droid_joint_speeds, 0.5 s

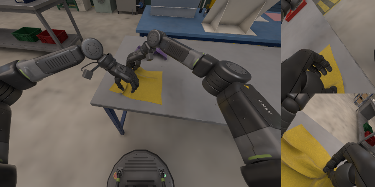R joints 91 12 -78 59 102 -63 -40, 608 40 47, 0 4 -100, 17 99 4, 0, tips 7 51 119, 17 51 124, 4 60 127, -12 49 122, -28 51 110. L joints 94 41 -83 101 113 -65 -44, 450 64 73, -1 -3 -100, 17 99 -3, 33, tips 14 -23 123, 21 -71 126, 4 -71 126, -13 -71 122, -27 -73 109. Torso joints 191. Base. Head 0 46. Camera 149 1 463, 58 0 -82, 0 -100 0

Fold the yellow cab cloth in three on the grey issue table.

[-0.04, -0.04, 0.00, -0.04, -0.02, 0.03, -0.02, 1.00, 0.000, 0.000, 0.000, 0.000, 0.000, 0.000, 0.000, 0.000, 0.000, 0.000, 0.000, 0.000, 0.000, 0.000, 0.000, -0.01, 0.03, 0.01, -0.02, 0.01, -0.02, -0.05, 0.51, 0.002, 0.014, 0.002, 0.000, -0.013, 0.000, 0.000, -0.015, -0.001, 0.000, -0.015, 0.000, 0.000, -0.016, 0.000, 0.000, 0.000, 0.000, 0.000, 0.00, 0.00]
